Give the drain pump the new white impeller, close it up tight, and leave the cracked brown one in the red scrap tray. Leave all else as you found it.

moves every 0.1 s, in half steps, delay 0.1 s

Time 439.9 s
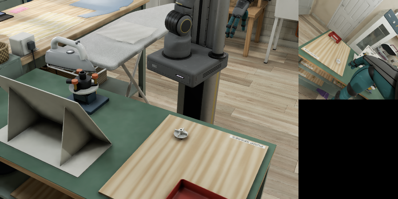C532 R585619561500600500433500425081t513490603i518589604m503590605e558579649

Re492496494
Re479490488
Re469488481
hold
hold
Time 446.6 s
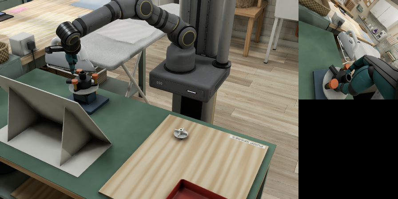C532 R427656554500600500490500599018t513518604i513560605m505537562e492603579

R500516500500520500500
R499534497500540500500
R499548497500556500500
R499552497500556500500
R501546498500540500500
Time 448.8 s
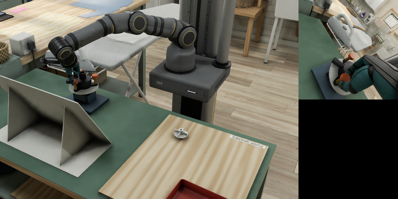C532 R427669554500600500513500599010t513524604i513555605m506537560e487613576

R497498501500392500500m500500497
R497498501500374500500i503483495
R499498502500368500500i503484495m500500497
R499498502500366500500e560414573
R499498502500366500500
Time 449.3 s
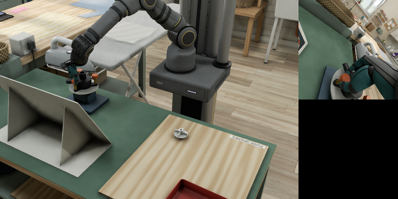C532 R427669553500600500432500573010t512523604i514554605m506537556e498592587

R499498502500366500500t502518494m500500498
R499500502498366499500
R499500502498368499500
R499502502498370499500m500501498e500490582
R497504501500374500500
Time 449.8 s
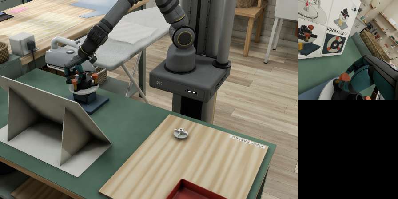C532 R428669553501600501401501484010t514524604i514555605m506537554e506583602

R497504501498376499500
R496502500498376499500
R495498502496372498500
R493498501496368498500
R493498501495366497500
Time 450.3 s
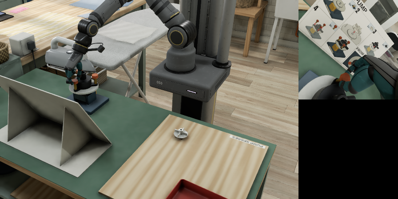C532 R428669553499600502454501411010t514524604i514555605m506538552e490601630

R496498500497364496500
R496500500497364496500e424620445
R497500501499364497500
R497500501499366497500
R498500499500382496500
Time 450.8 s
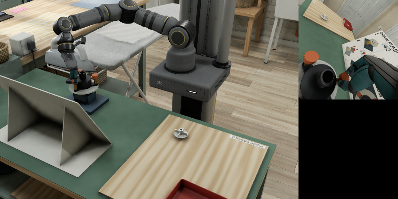C532 R427669554498600500550501413010t516524604i514556606m506538552e475624621

R498500499500404496500
R500500500502438496500t497515495i502482494
R500500500501468498500
hold
hold
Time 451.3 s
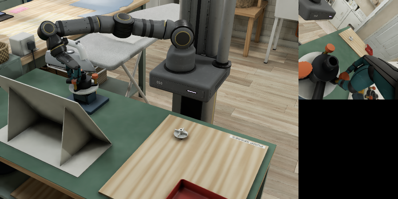C532 R427669553499600499583500444009t516525604i514556606m506538552e473629601

hold
R500500500t498510497i501488496
R500500500501506498500t499502499i500497499
R500500500501524498500t500499500i500501500
R500500500501550498500t500499500i500501500
R499500502501584498500t500498500i500502500e507478623
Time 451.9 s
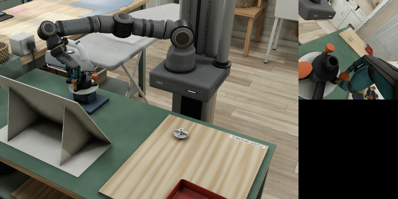C532 R427669553499600500581501442011t516524604i514557606m506538552e473628602

R501500503499610497500t500498500i500502500
R501500503498628499500t500497500i500502500
R502498501496634498500e557432621
R502500501496636498500t499498500m500499504
R502500501496636498500t498498501i499500500m500498506
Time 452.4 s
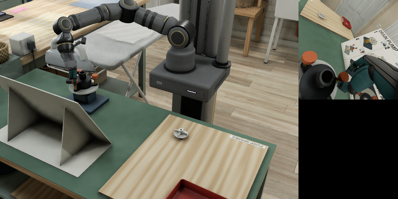C532 R427669553499600501509501400016t516520604i514560606m506538552e482616632

R503502499498638499500m500499506
R503504499498636499500t498499500m500500505
R502504501498634499500m500501504e598360363
R499498502497632501500
R497496501497632501500t501500500
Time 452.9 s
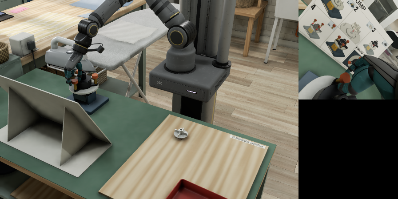C532 R428670553501600502429502430017t512519604i513560606m506536560e497591622

R496492498498632504500
R494492499498634504500e514500411
R493490501500636504500m500500501e483522430
R495496502503638504500e461540434
R496496498503638504500
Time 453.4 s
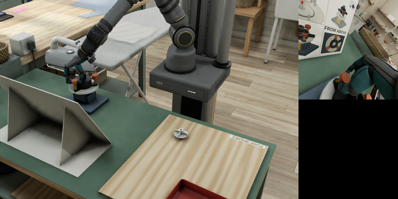C532 R427669554502600499404502527017t513519604i513560606m506537562e503586595

R499498497504638502500
R501500498502638501500
R503500499503638499500
R503502499503634499500
R504500497503616499500
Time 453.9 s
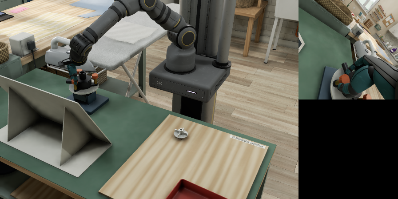C532 R427669554500600499472501596018t513518604i513560606m506537562e491603580

R504500497503594499500
R503500499501560498500
hold
hold
hold
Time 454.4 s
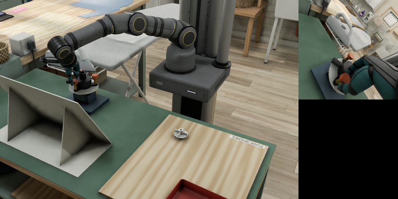C532 R427669554500600500524500597018t513518604i513560606m506537562e486617575

hold
Rt500501500i500497500
Rt500505500i500494500
Ri500494500
Rt500504500i500493499
R500500500500498500500t500501500i500497499
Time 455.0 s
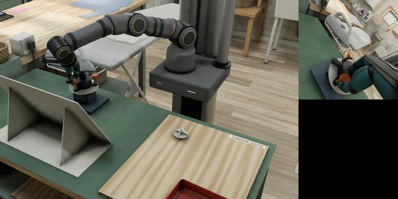C532 R427669554500600500524500597012t513522605i513556606m506537562e486617575

R500500500500494500500t501505499i501492498m500500499
R500500500500476500500t501511497i502488496m500500497e507466512
R500498500499452502500t501513496i502485495
R498498499499418502500i502486496m500500497
R498498499499392502500t500513497i502486496m500500497
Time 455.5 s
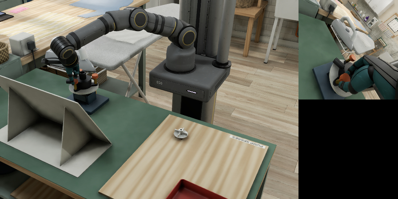C532 R427669554500600500501500600010t513523604i513554605m506537559e489608578

R500498500500374500500e556396558
R500498500500368500500m500500497
R500498500500366500500
R500498500500366500500
R499500502500366500500t501514496m500500498
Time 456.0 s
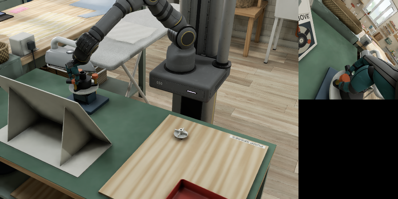C532 R427669553500600500419500558011t513522605i513553605m506537556e501589590

R499500502500366500500
R499500502500370500500e526470570
R501502503498374499500m500501498
R499504502498378499500
R499504502498378499500e440544633
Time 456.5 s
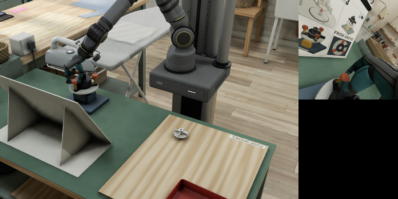C532 R428669553501600501406501467011t514523604i513555605m506538553e505583605

R497502501498376499500
R496498503496372498500
R495496502495370497500
R495498502495366497500
R495498502497366496500
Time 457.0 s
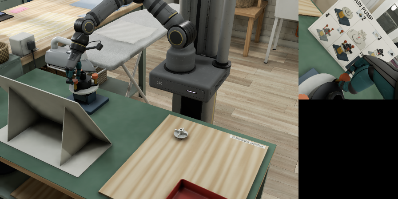C532 R428669553499600501471501404011t515523604i513554605m506538553e487606633

R496500500497364496500
R497500501499366497500t497513496
R497500501499366497500
R497500501500380496500
R497500501500400496500t495512497
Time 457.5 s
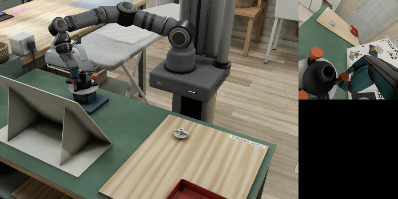C532 R427669553498600500563501422010t516524604i513556606m506538553e474625615

R500500500502434496500
R502500501501464498500
hold
hold
hold
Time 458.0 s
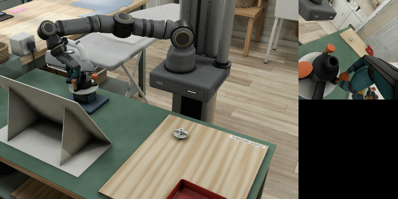C532 R427669554499600499583501445010t514525604i512556606m506538553e473628601

R500500500502502496500t497507498i502488497
R500500500501508498500t499502499i500497499
R498502499501526498500t500499500i500501500
R500502500501550498500t500499500i500501500e497492583
R500502500499582497500t500498500i500502500
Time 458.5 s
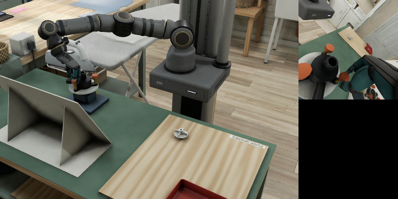C532 R427669553499600500576501435012t514523604i512558606m506538553e473627606

R502500501499610497500t500497500i500502500
R501498503498628499500t500496500i500504500
R504498502497636496500t500497500i500503500m500499502
R502500501496636498500i500501499m500500505
R502502501496638498500i500499499m500500505
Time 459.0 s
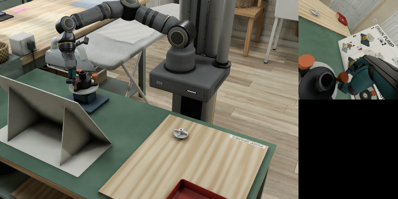C532 R427668553499600501499501400018t513519604i512562606m506537555e482615632

R502504501498636499500t499499500m499500505
R502506501498636499500m499499504e594352417
R502504501498632499500m500499504
R499500502497630501500m500499503
R497494501497628501500i500499500m500500502
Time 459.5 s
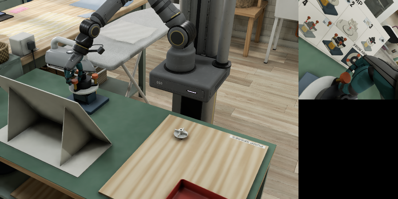C532 R428670554501600502417502444017t510519604i512561605m505536561e501587615

R496492498496630503500
R495490497498632504500t503499501e517498410
R496492500500634504500e487520427
R496496500503636504500t501500500e462536432
R497498501504638502500
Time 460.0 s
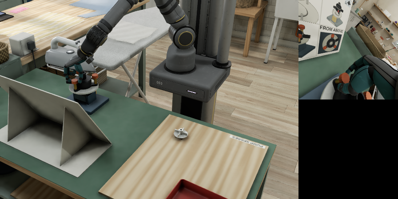C532 R427669554501600499403502525018t513518605i513560605m505537562e506584597

R498500499504638502500t499500500
R501500498503638499500
R503502499503636499500
R504502497503636499500t500501500
R504502497503620499500
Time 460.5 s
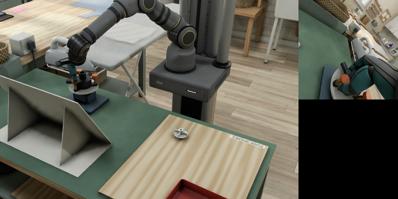C532 R427669554500600499479501598018t513518605i513560605m505537562e492602580

R504502497503596499500
R503500499501562498500
R502500501501532498500
R502500501
hold
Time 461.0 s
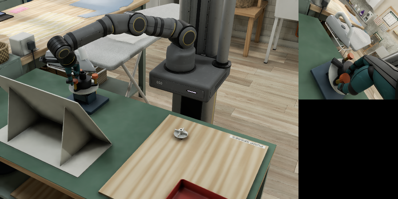C532 R427669554500600500525500597017t513518605i513560605m505537562e486617574

R502500501500500500500
R500500500
Rt500501500
Rt500505500i500496500
hold
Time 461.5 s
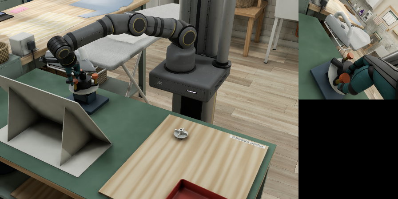C532 R427669554500600500525500597016t513520605i513560605m505537562e486617574

Rt500505500i500496500
Rt500500499i500496500
R500498500500498500500t500501500i500499500
R500500500500496500500t501506499i501495499m500500499
R500500500500482500500t501512497i502490497m500500497
R500500500500460500500t501514496i502487496e515452519
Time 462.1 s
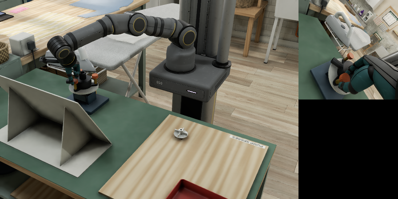C532 R427669554500600500523500597011t513523605i513556605m505537562e486616575

R499498502499428502500m500500497
R499498502499398502500t501513496m500500497
R499498502500378500500
R499498502500368500500m500500497
R499498502500366500500e557412570
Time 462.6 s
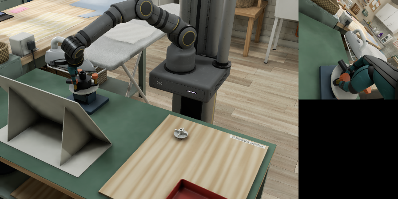C532 R427669553500600500462500592010t513523604i513555605m505537557e496596583

R499498502500366500500
R497498501500366500500m500500498
R497498501500366500500
R497498501500370500500
R499500502498374499500t500514496m500501499
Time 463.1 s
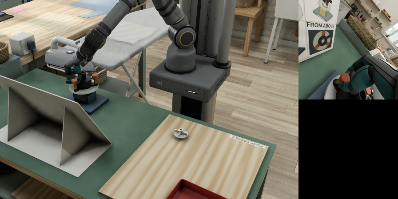C532 R427669553501600500402500518010t514523604i513555605m505537554e506584597

R497502501498376499500e480502592
R497504501498378499500
R496502500498376499500
R496498500496374498500
R496496500495370497500
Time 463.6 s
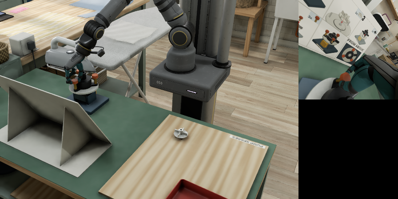C532 R428669553500600502420502440010t514524604i513556605m505538553e501586615

R495496502494366499500e404664593
R496496500495366497500
R496498500496364498500
R496498500497366496500
R498498499499364497500
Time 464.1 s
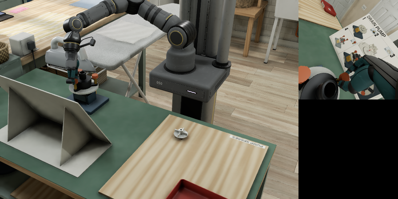C532 R427669554499600501514501401010t515524604i513555605m505538553e479619628

R498498499499374497500t497513496m500500499
R500500500501394498500
R500498500502422496500
R500498500502456496500t496511497i502486496
hold
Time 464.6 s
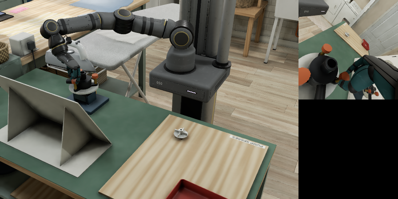C532 R427669554499600500581501441010t515525604i513557605m505538552e473628601

hold
hold
Rt497509497i501487496
R500500500501506498500t499504499i500495499
R500500500501524498500t500499500i500501500
